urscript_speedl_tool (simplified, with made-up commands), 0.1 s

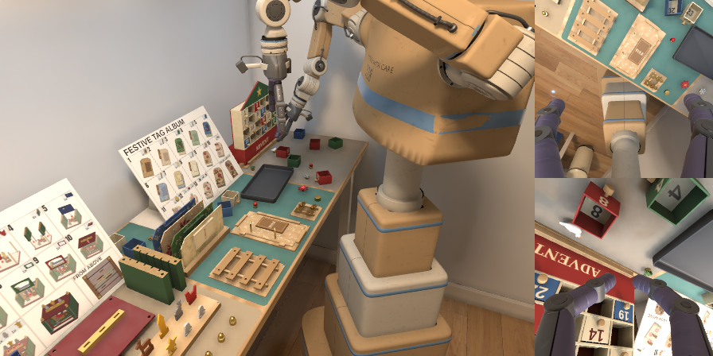R 17 570 1342, -51 86 -5, 16 4 -99, 18, tips 0 -17 146, 0 17 147. L 8 299 828, 0 100 0, -14 0 99, 126, tips 0 75 146, 0 -74 147. Base. Camera 679, -2 49 87, 100 5 0

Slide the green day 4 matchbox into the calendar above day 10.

right: speedl(in_tool([0.138, 0.028, -0.002, -0.68, 0.08, -1.40]), a=5)
right: rq_move(221)
right: set_thumb([0.000, 0.000, 0.000])
right: set_index([0.000, 0.000, 0.000])
left: speedl(in_tool([0.000, 0.000, 0.000, 0.00, 0.00, 0.00]), a=5)
left: rq_move(0)
left: set_thumb([0.000, 0.000, 0.000])
left: set_index([0.000, 0.000, 0.000])
set_base([0.000, 0.000, 0.00])
